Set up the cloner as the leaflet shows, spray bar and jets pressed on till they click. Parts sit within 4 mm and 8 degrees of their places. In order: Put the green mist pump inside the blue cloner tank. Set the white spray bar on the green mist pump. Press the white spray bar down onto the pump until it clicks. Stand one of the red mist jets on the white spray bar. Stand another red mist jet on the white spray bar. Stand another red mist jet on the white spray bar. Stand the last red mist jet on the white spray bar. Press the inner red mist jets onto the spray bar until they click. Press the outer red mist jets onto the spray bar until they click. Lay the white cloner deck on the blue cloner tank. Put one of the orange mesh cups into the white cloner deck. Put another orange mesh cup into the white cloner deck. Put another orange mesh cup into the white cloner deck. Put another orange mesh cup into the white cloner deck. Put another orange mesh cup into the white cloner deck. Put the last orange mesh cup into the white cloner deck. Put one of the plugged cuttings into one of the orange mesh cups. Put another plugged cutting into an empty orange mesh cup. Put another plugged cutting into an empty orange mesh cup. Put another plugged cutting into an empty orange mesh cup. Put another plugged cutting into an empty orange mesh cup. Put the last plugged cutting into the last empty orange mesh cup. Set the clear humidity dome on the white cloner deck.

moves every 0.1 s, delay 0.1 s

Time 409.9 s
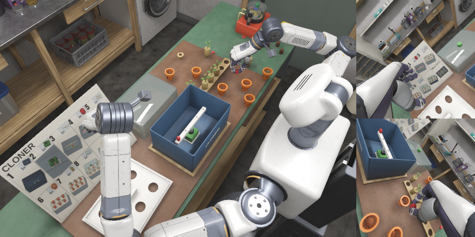C555 R559710461501600501400501495002t515534625i516558625m507544563r490542557l479541551e662684468 L449670361500600500570500429060t515490624i521415626m504416625r488415622l473413609e468674279

R455489457499494501500
R457490456500494500500e450458520
R459490455500494500500e449457515
R461489454500494501500e445458509
R461489452499495501500e443461505
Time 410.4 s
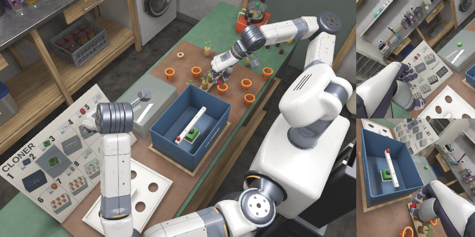C555 R538705439501600500401501485003t515534625i516558625m507546562r490542556l478542551e637663478 L449670361500600500570500429060t515490624i521415626m504416625r488415622l473413609e468674279

R463491452499495501500e441465500
R463492452500495500500t502510497i501492498r500501500e440465495
R465500454500494500500e440473492
R469515459500495501500e446483492
R478532471499496501500e458498496
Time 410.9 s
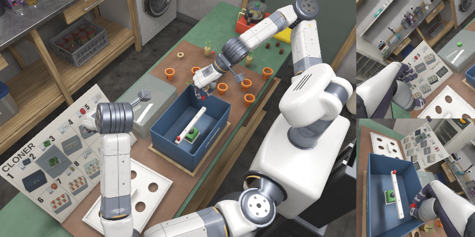C555 R521704417501600501403501476002t515535624i516558626m507545562r490543556l478542551e608649476 L449670360500600500570500429060t515490624i521415626m504416625r488415622l473413609e468674279

R490545486t502508498i502490497e473510501
R498541497
R501524501
hold
hold
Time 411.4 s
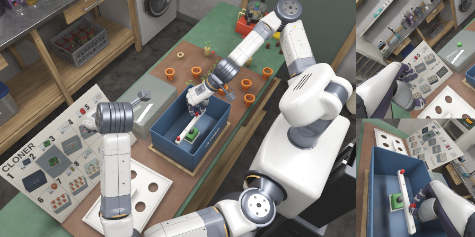C555 R518718413500600500403500475003t516534625i516558626m507545562r490543556l478542551e600652476 L449670361500600500570500429060t515490624i521415626m504416625r488415622l473413609e468674279

hold
R501502501
R501504501
R501506501
R500506500
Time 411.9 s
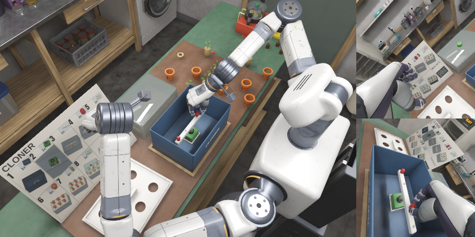C555 R518720413500600500403500475003t516534625i516558626m507545562r490543556l478542551e600653477 L449670361500600500570500429060t515490624i521415626m504416625r488415622l473413609e468674279

R500507500
R500507500
hold
R500502500
hold
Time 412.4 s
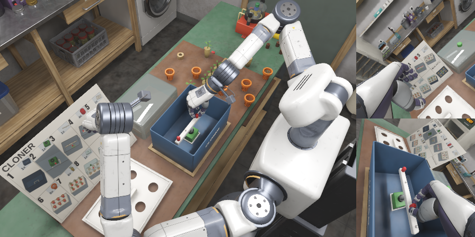C555 R518722413500600500403500475003t516534625i516558626m507545562r490543556l478542551e599654477 L449670361500600500570500429060t515490624i521415626m504416625r488415622l473413609e468674279

hold
Rt500505499i500495499
Rt501500500i500500501
Rt500498500i500502500
Rt500496500i500504499
Rt499493500i499508499m500500502r500499502l500499501
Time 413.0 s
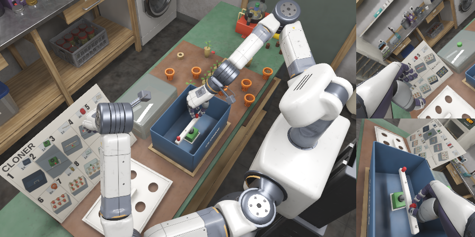C555 R518722413500600500403500475005t516532625i516559627m507545562r490543556l478542551e599655477 L449670361500600500570500429060t515490624i521415626m504416625r488415622l473413609e468674279

Ri499507499m500497504r500500504l501497503
Rt499498500m500499505r500499504l501498505
Ri500501500m499499507r500498506
R500488500i500499500m499500506r500498505l500500502
R500468500m499501504r500499504l500500503
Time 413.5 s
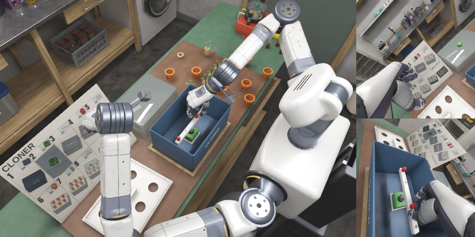C555 R518722413500600500403500475013t515527625i515567626m506543569r490541562l479539556e600654477 L449670361500600500570500429060t515490624i521415626m504416625r488415622l473413609e468674279

R500452507500501500500m500500502
R503449517500503500500m500500502r500500502e526484497
R505461533499505500500m500500502l500500502e534496502
R507478548497508500500m500500502e539510506
R508493559497509500500e541521509
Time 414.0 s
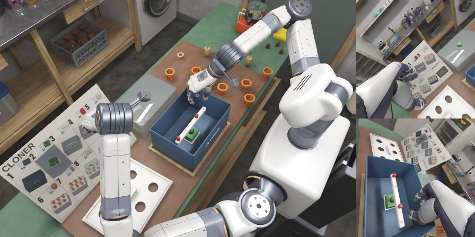C555 R519703419500600500402499478012t515527625i515566625m506543573r490540566l478539558e609649476 L449670360500600500570500429060t515490624i521415626m504416625r488415622l473413609e468674279

R509500563497510500500e539523507
R510503564497510500500l501500500e536524505
R510503562497510500500e532522503
R509503563497510501500e528520501
R509503563498510501500e523517500
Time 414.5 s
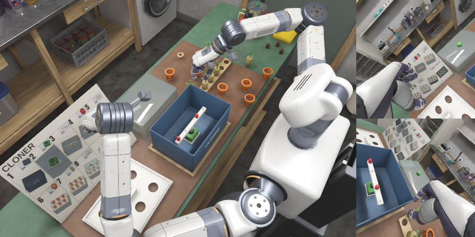C555 R524702448499600494400498494012t515527625i515566625m506543574r490540566l479539559e627660479 L449670361500600500570500429060t515490624i521415626m504416625r488415622l473413609e468674279

R509503563498510500500e518515500
R509503562498510500500e514510499
R509503562497510500500
R509502562497510501500
R509502562497510501500
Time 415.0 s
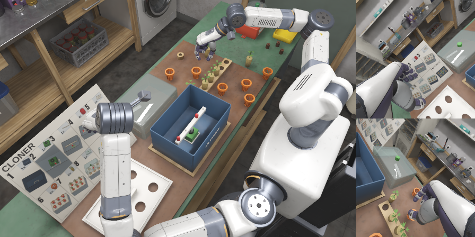C555 R529704482496599489401498513012t515527625i515566625m506543574r490540566l479539559e636667479 L449670361500600500570500429060t515490624i521415626m504416625r488415622l473413609e468674279

R509503562498510500500
R510503563498510500500
R509503561498510500500e491499502
R509503562497510501500e487498503
R509503562498510501500e482497504
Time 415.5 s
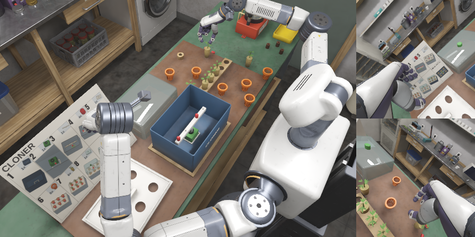C555 R534705512493599484404498529012t515527625i515566625m506543574r490540566l479539559e633668480 L449670361500600500570500429060t515490624i521415626m504416625r488415622l473413609e468674279

R509508562498511500500
R509513560498511500500
R508523556497510500500
R508534550497510501500
R505545537498509501500
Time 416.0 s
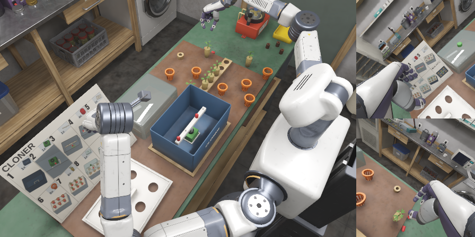C555 R538710538490598481410499544012t515527625i515566625m506543574r490540566l479539559e623670482 L449670361500600500570500429060t515490624i521415626m504416625r488415622l473413609e468674279

R503555522499507500500e486520503
R501560508500505500500e495520503
R500562501500503500500
R500550498500502500500
R500528499
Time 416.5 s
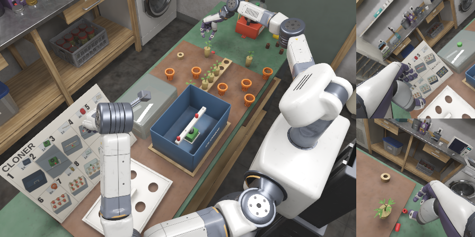C555 R539738548487597480415500553012t515527625i515566625m506543574r490540566l479539559e616682483 L449670361500600500570500429060t515490624i521415626m504416625r488415622l473413609e468674279

R499508499500501500500
hold
R500499499
hold
hold
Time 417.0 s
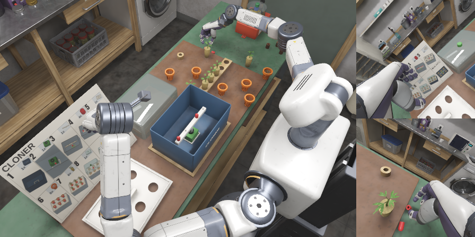C555 R539743548487597480416500554012t515527625i515566625m506543574r490540566l479539559e616683483 L449670361500600500570500429060t515490624i521415626m504416625r488415622l473413609e468674279

hold
Re502506500 Le500500500
Re502511500 Le500500500
Re503513499
Re501513500
Re502513499
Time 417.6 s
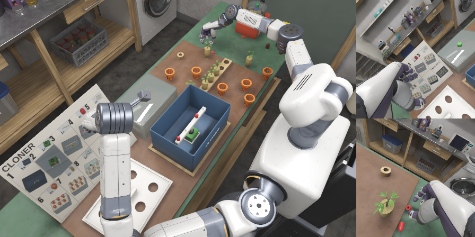C555 R539742548487597480416500554012t515527625i515566625m506543574r490540566l479539559e617687483 L449670361500600500570500429060t515490624i521415626m504416625r488415622l473413609e468674279

Re501514499
Re500514499
Re499513499
Re499514498
Re498515498
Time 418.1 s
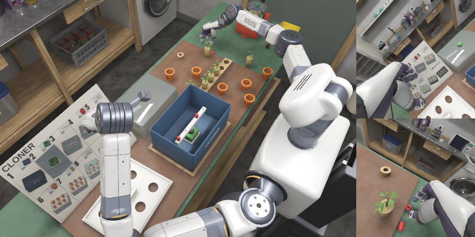C555 R539742548487597480416500554012t515527625i515566625m506543574r490540566l479539559e617694482 L449670361500600500570500429060t515490624i521415626m504416625r488415622l473413609e468674279

Re497514498
Re496514498
hold
hold
hold
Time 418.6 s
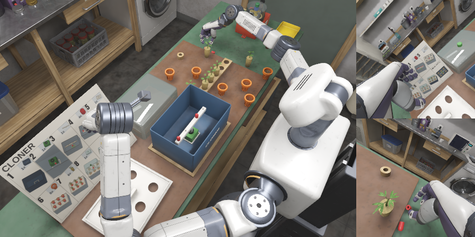C555 R539743548487597480416500554012t515527625i515566625m506543574r490540566l479539559e616699482 L449670361500600500570500429060t515490624i521415626m504416625r488415622l473413609e468674279

R499501500
R499510499
R498518498
R499520498
R499515498
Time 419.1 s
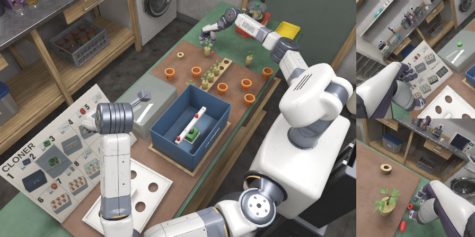C555 R538747547487597480416500554012t515527625i515566625m506543574r490540566l479539559e616700481 L449670361500600500570500429060t515490624i521415626m504416625r488415622l473413609e468674279

R500507499
hold
R500500500
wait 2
Rt500506500i500495500
hold
Rt500506500i500495500
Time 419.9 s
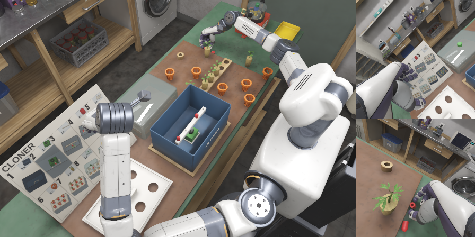C555 R538750547487597480416500554008t515530625i516563626m506543574r490540566l479539559e616702481 L449670361500600500570500429060t515490624i521415626m504416625r488415622l473413609e468674279

Rt500506500i500495500
Rt500506500i500495500
Rt500503499i500497499
Rt501507497i501493497m500500498r500500498l500500499
Rt501509496i502491496m500500497r500500497l500500497
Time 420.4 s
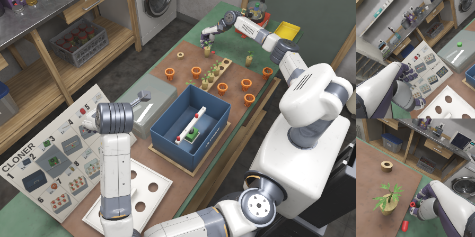C555 R538750547487597480416500554002t515534625i515560626m506543574r490540566l479539559e616702481 L449670361500600500570500429060t515490624i521415626m504416625r488415622l473413609e468674279

R502495500501502498500m500500497r500500497l501500497
R507485500504505495500t500510497m500500497r500500497
R512480499508508492500i501492498m500500497r500500497l501501498
R515485497510510489500m500500497r500500497l500500498
R515493496510512487500
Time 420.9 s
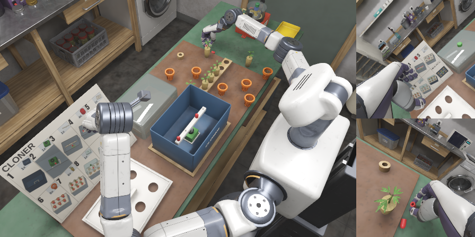C555 R541745547492599485419502559001t515535624i516559625m506544570r490540562l479540556e620699481 L449670361500600500570500429060t515490624i521415626m504416625r488415622l473413609e468674279

R515497496510512486500t501508498i501490497m500500497r500500497l500500498
R514498496511512486500
R515497496511512486500m500500497r500501497l500501498
R515497496511513486500
R516497496511513486500t501510497i501492497m500500497l500501499
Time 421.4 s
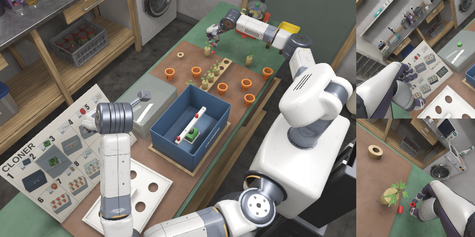C555 R550743546516599504435507576001t515535625i516559625m506544566r490541558l479540552e628695481 L449670361500600500570500429060t515490624i521415626m504416625r488415622l473413609e468674279

R515498496511513486500m500501498r500501499l500501499
R515498497511512486500
R514498497511512486500
R515498497511512486500m500500499r499501499
R514507497510512487500
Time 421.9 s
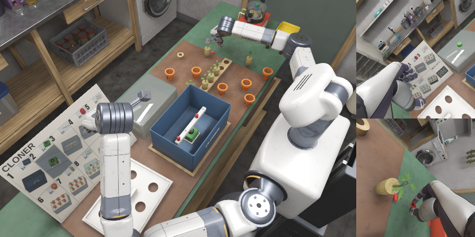C555 R558741544540590516454504589002t515535624i516559625m507545563r490542556l478541551e626695481 L449670361500600500570500429060t515490624i521415626m504416625r488415622l473413609e468674279

R513521497509510488500
R509526498506507491500
R505516500503504495500
R501505500
hold
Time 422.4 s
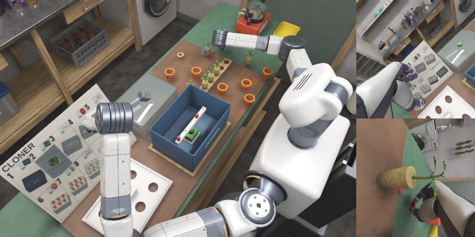C555 R563748544555582519467500594002t515535624i516559625m507545562r490542556l478541551e622698481 L449670361500600500570500429060t515490624i521415626m504416625r488415622l473413609e468674279

hold
R500504500
R500508500
R500510500
R500507500
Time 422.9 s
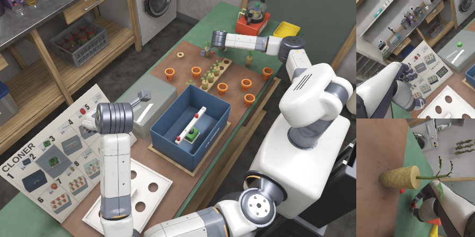C555 R563750544555581519467500594002t515535624i516559625m507545562r490542556l478541551e622699481 L449670361500600500570500429060t515490624i521415626m504416625r488415622l473413609e468674279

R500505500
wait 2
R500503500
hold
Rt501505499i501496499
Rt500499500i500499500
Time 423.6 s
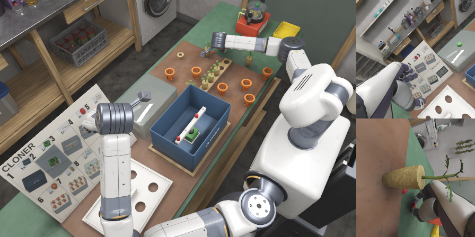C555 R563751544555581519467500594002t515535624i516559625m507545562r490542556l478541551e622699481 L449670360500600500570500429060t515490624i521415626m504416625r488415622l473413609e468674279

Rt500498500i500502500
Rt500496500i499505500
Rt500494500i499507500m500500502r500499502l500499502
Rt501494500i499508501m500499507r501497503l500499504
Rt501494500i499508501m500499505r500499506l500499503
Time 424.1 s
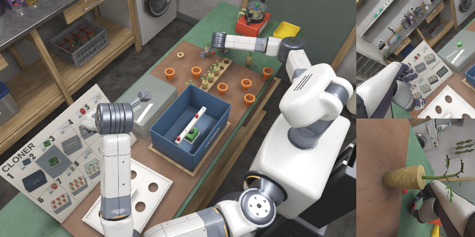C555 R563751544555581519467500594009t514530624i515563625m507545564r490541557l478541552e622699481 L449670360500600500570500429060t515490624i521415626m504416625r488415622l473413609e468674279

Rt502496500i500507501m500498505r500500504l501499505
R501502501498500504500m500498504r500500503
R503500501496499511500i500504501r500500502l501499504
R505498502493499516500t501503500i500499500m500501504r500500504
R506497502492499518500t501508499i501494499m500502501r500500501l501500500
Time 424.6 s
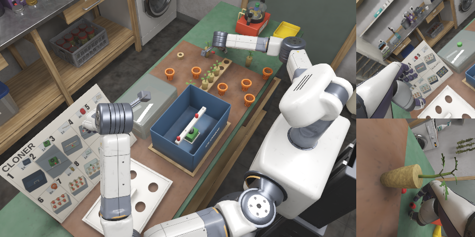C555 R563751544547586517466500594014t515526624i515569626m507542571r490540563l479539559e627698481 L449670360500600500570500429060t515490624i521415626m504416625r488415622l473413609e468674279

R505497503492499519500t501510498i501491498m500501498r500500497l501500497
R505496502492499519500i501492498m500500497r500500497
R505495502492499520500t499495501i499503501m499500502r500500502l500500502
R505495502493500519500t499493502m499500502r500500502l500500502
R506496502493500519500m500500502r500500502
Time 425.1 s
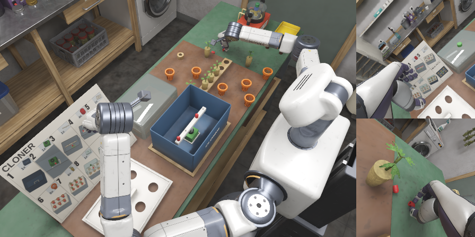C555 R565749544518598505465501594006t515532624i516563625m506543572r490540564l479539558e639695478 L449670361500600500570500429060t515490624i521415626m504416625r488415622l473413609e468674279

R505497502492499519500m500501502r500500502l500500501
R505498503492499519500
R504499502492499519500
R504500501493499519500
R504501502493499519500
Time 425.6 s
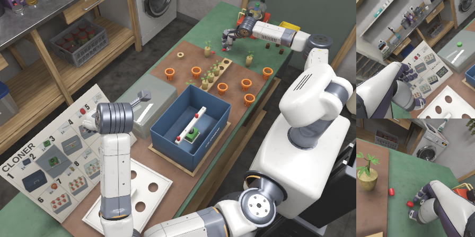C555 R566748545486599493463502593012t515528625i515566625m506544574r490540566l479539560e649691475 L449670361500600500570500429060t515490624i521415626m504416625r488415622l473413609e468674279

R504501502493500519500
R504502502492500519500
R504502501492499519500
R503502501492499519500
R503502501492500519500
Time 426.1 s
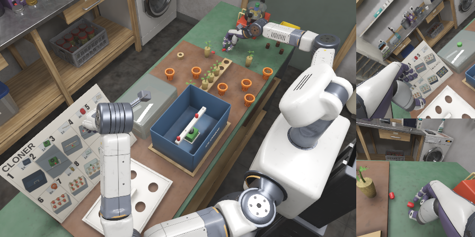C555 R566749545456588481461501592012t515528625i515566625m506544574r490540566l479539560e653690473 L449670361500600500570500429060t515490624i521415626m504416625r488415622l473413609e468674279

R503502501492500519500
R502502501494500516500
R500500501
hold
hold
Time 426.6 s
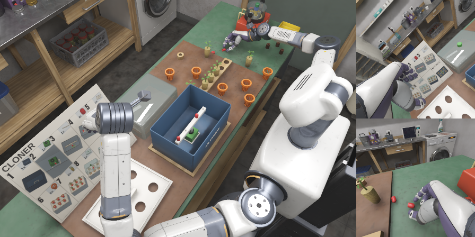C555 R567749545437573474461500592012t515528625i515566625m506544574r490540566l479539560e654692473 L449670361500600500570500429060t515490624i521415626m504416625r488415622l473413609e468674279

hold
R496506500500499500500
R493510500
R493510500500499500500
hold
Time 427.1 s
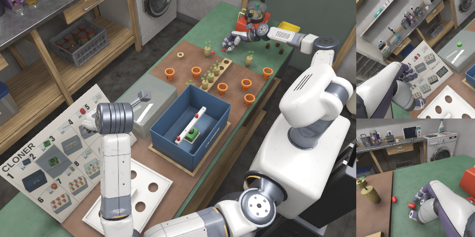C555 R565751545437573473460500592012t516528625i515566625m506544574r490540566l479539560e652694473 L449670361500600500570500429060t515490624i521415626m504416625r488415622l473413609e468674279

hold
hold
Rt498500499
Rt499506500i501495500
Ri500495500
Ri500495500
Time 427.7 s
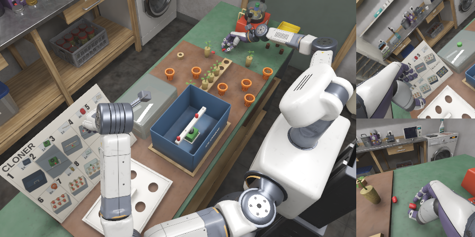C555 R565751545437573473460500592009t516530625i516564626m506544574r490540566l479539560e652694473 L449670360500600500570500429060t515490624i521415626m504416625r488415622l473413609e468674279

Rt498506499i500495500
Rt498506499i500494500
Rt499506500i501494500
Rt500503499i501496498
Rt500507497i502492496m500500498r500501498l500500498
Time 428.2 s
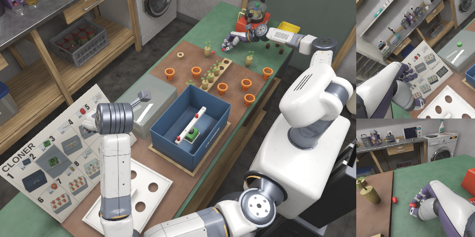C555 R565751545437573473460499592002t516535625i516560626m506544574r490540566l479539560e652694473 L449670360500600500570500429060t515490624i521415626m504416625r488415622l473413609e468674279

Rt499508497i501490496m500500497r500500497l501500497
Rm500500497r500500497
R502497500m500500497r500500497l501500497
R507486502m500500497r500500497
R509482504t500507498i501493498m500500497r500500497l500500498
